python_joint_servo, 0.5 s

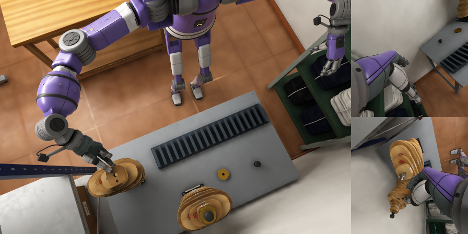R joints 109 76 -77 61 -57 73 -53, 567 -488 439, 79 60 -10, -11 -1 -99, 12, tips 15 32 124, 24 60 126, 6 60 125, -10 43 56. L joints 91 109 -74 125 81 -50 21, 366 428 323, 0 0 -100, -100 0 0, 96, tips 15 12 123, 21 -106 124, 4 -106 125, -13 -107 122. Torso joints 478. Base. Camera 630 -283 1187, -23 6 -97, 28 96 0
right.servo_j([1.903, 1.330, -1.339, 1.071, -0.992, 1.279, -0.925])
right.gripper.move(0.012)
right.move_thumb(0.015, 0.032, 0.124)
right.move_index(0.024, 0.060, 0.126)
right.move_middle(0.006, 0.060, 0.125)
right.move_ring(-0.010, 0.043, 0.056)
left.servo_j([1.594, 1.908, -1.290, 2.182, 1.420, -0.873, 0.375])
left.gripper.move(0.096)
left.move_thumb(0.015, 0.012, 0.123)
left.move_index(0.021, -0.106, 0.124)
left.move_middle(0.004, -0.106, 0.125)
left.move_ring(-0.013, -0.107, 0.122)
torso.move(0.478)
base.move(0.000, 0.000, 0.000)

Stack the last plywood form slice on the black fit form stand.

right.servo_j([1.893, 1.229, -1.316, 0.766, -0.980, 1.378, -1.108])
right.gripper.move(0.000)
right.move_thumb(0.018, 0.057, 0.115)
right.move_index(0.021, 0.046, 0.121)
right.move_middle(0.005, 0.049, 0.119)
